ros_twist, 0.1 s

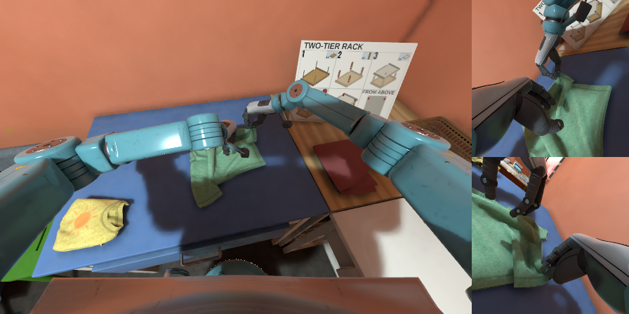R 641 -57 836, 8 20 -98, 38 90 21, 0, tips 14 44 122, 22 52 125, 4 52 124. L 511 22 870, 7 -2 -100, -97 21 -8, 34, tips 15 -22 125, 21 -71 126, 4 -72 126. Base. Head 0 55. Camera 155 0 1315, 57 0 -82, 0 -100 0

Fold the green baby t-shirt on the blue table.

right_twist: {linear: {x: 0.000, y: 0.000, z: 0.000}, angular: {x: 0.00, y: 0.00, z: 0.00}}
right_gripper: {position: 0.000}
right_thumb: {thumb_x: 0.000, thumb_y: 0.000, thumb_z: 0.000}
right_index: {index_x: 0.000, index_y: 0.000, index_z: 0.000}
right_middle: {middle_x: 0.000, middle_y: 0.000, middle_z: 0.000}
left_twist: {linear: {x: -0.030, y: -0.202, z: -0.060}, angular: {x: 0.02, y: -0.02, z: 0.24}}
left_gripper: {position: 0.035}
left_thumb: {thumb_x: 0.000, thumb_y: 0.000, thumb_z: 0.000}
left_index: {index_x: 0.000, index_y: 0.000, index_z: 0.000}
left_middle: {middle_x: 0.000, middle_y: 0.000, middle_z: 0.000}
cmd_vel: {linear: {x: 0.000, y: 0.000}, angular: {z: 0.00}}
head: {pan: 0.00, tilt: 0.00}
